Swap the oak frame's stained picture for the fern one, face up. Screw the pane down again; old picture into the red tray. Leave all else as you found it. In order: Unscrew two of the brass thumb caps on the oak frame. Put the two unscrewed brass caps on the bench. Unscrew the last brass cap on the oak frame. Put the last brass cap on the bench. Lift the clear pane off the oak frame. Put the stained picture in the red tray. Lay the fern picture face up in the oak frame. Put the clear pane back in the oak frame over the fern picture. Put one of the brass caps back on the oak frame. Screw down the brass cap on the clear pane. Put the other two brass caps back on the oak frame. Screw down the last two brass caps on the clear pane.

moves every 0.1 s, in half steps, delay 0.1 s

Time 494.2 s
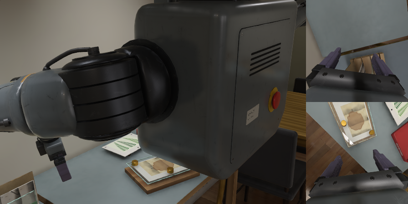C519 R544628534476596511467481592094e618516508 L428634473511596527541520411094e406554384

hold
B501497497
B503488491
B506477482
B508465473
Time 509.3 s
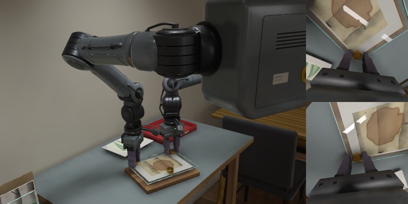C519 R518663555500600500411500455036e587572562 L480664532500600500466500406036e447544489

R500500500500500500464 L500500500500500500464
R500500500
hold
hold
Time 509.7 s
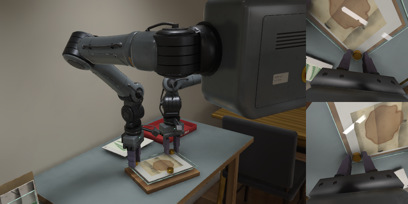C519 R518663555500600499410499456036e587572562 L480664532500600500464500407036e448543489

hold
hold
hold
hold
R500500500500454500500e495482507 L500500500500454500500
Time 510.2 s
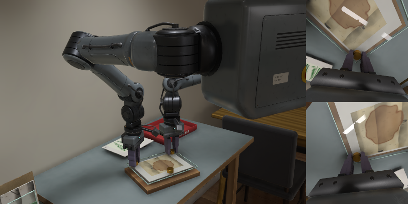C519 R518663555500600500410499456025e587572562 L480664532500600500464500407025e448543489

R500500500502406500500 L500500502500406500500
R500500500502392500500 L500500502500390500500
R500500500500392500500 L500500502500390500500
R500500500500390500500e487468506 L500500502500390500500
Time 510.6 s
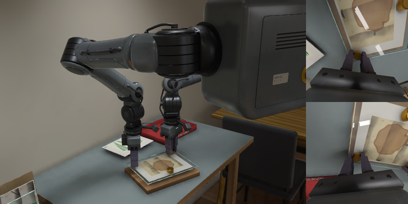C519 R518663555500600500447500415025e586567564 L480664532500600500519500402025e446548486

R500500500500390500500 L500500504502390500500
R500500500500392500500 L500500504502392500500
R500500500500392500500 L498500504502390500500
R500500500500390500500e484464502 L498500504502390500500e499522488
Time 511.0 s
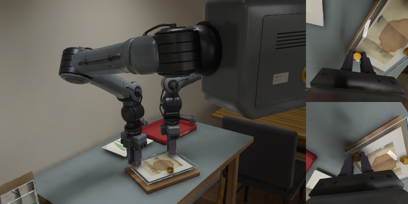C519 R518663555500600500527500404025e583561565 L480664532500600500585500448025e444554482

R500500500500390500500 L498500504500390500500
R500500502500390500500 L498500504500390500500
R500500502500390500500 L496500504502390502500
R500500502502390502500e479462496 L496500504502390502500
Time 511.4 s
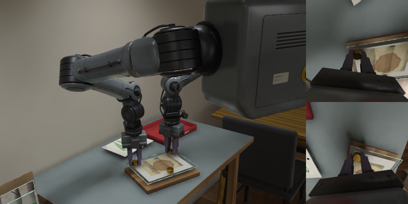C519 R518663555500600499590500456025e579554565 L481664532500600499596500528025e444559479

R500500502502392502500 L496500504500390502500
R500500502500392500500 L494500505500388502500
R500500502500390500500e487478495 L494500505500388502500e501516492
R500500502500390500500e498492498 L494498503500390502500
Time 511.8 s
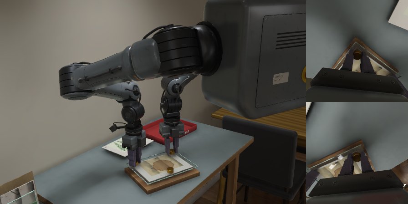C519 R518663555500600500593500537025e575546563 L481664532500600500543500590025e444565476

R500500502500392500500e502498500 L494498503500390502500
R500500502500392502500e500500502 L494498503500390500500
R500498502500390502500e502498502 L494498501500390500500e500504498
R500498502500390500500e502502502 L494498501500390500500
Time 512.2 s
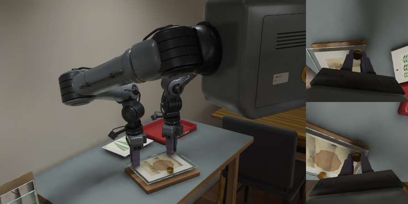C519 R518663555500600500535500594025e574545563 L481664532500600500462500593025e445569474

R500498500500392500500e500500500 L494498501498390500500e500496502
R500498500500392500500e502502502 L496498500498390500500e500496502
R500498500500390500500e500500500 L496498498500390500500e498492504
R500498500500390500500e500496500 L496498498500390500500
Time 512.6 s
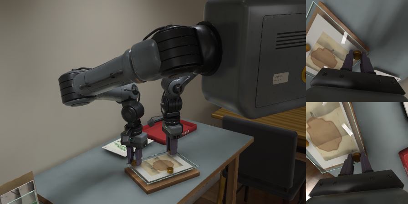C519 R518663555500600500454500589025e574545563 L481664533500600500406500534025e445568474

R500498500500392500500e500498500 L498498498498390500500e502510496
R500500500500390500500 L498498498500390500500
R500500500500398500512 L498498498500398500511
R500498500500438500500 L500498500500436500500
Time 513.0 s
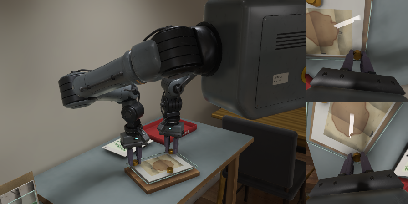C519 R518663555500600500403500525025e573543562 L480663532500600500412500453025e445570473

R500498502500478500500
L500500500
hold
hold
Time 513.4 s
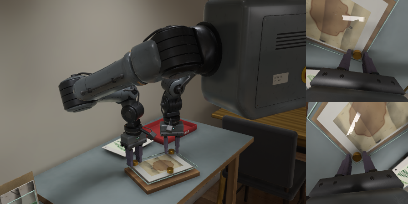C519 R518663555500600500400500497037e571540561 L480663533500600500429500430036e445572473

L500500500
R500500500
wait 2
R500500500500546500500 L500500500500546500500
R500500500500594500500 L500500500500592500500e495478511
R500502500500608500500 L500500500500608500500
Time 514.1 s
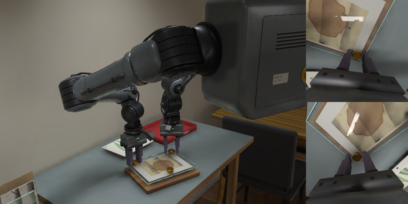C519 R518663555500600500401500511037e572542562 L480663532500600500419500441036e445571473

R500502500500608500500 L500498500500608500500
R500500498500610500500 L500500500498608500500
R500500500500610500500 L500500500500610500500e498476514
R500500500500608500500 L500500502500610500500
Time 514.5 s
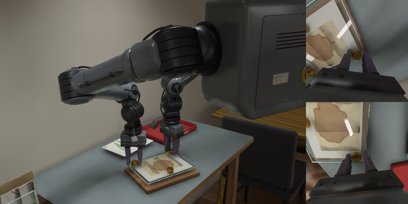C519 R518663555500600500442500581037e577550564 L480663532500600500402500519036e444567475

R500500500500608500500 L500500500500610500500
R500500500500610500500 L502500500500610500500
R500502500500610498500 L500498500500608500500
R500502498500608498500 L500500500500608500500e500472514
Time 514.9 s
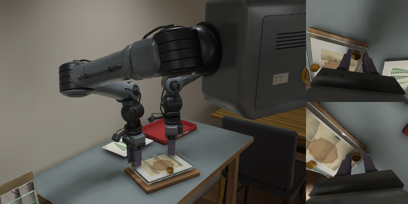C519 R518663555499600500521500598037e582558565 L480663532500600500449500586036e444562478

R500500500500608500500 L498500500500610500500
R500500500500610500500 L500500500500610500500
R500500500500610500500 L500500500500608500500
R500500498500608500500 L500500498500610500500e504472518
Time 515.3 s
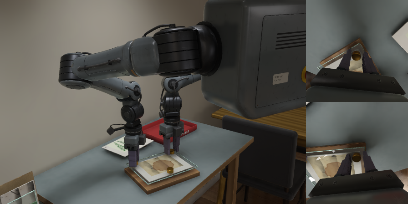C519 R518663555500600500587500550037e585565564 L480663533500600500529500596036e444556481

R500502500500608500500e502510498 L500498500500610500500
R500502500500610500500e496496500 L500498500500608500500
R498500500500610500500e498500498 L500500502500608500500
R500500500500608500500e498498500 L500500500500610500500
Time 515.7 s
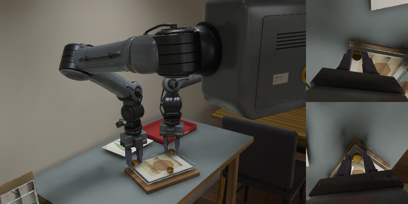C519 R518663555499600500595501469037e586568564 L480663532500600500590500543036e445550484

R502500500500608500500e500500500 L500500500500610500500e503486508
R500498500500610500500e500502500 L500500500500610500500
R500500500498610500500e498500500 L500500500500608500500e500502498
R500500500498610500500e500502498 L500500500500608500500e496504498
